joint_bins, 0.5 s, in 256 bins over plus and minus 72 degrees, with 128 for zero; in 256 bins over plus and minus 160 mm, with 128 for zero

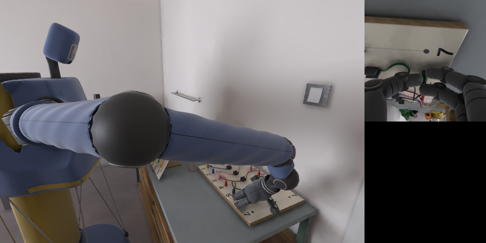R joints 106 46 -125 79 -53 48 -64, 848 -333 35, -14 57 -81, -97 -25 -1, 0, tips 0 -16 159, 15 9 159, -15 0 153. Torso joints 563. Base. Camera 519 -889 566, 13 95 -29, 99 -14 -1

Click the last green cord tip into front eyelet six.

133 127 127 129 124 129 127 46 128 122 129 128 135 129 128 145 129 128 128 128 128
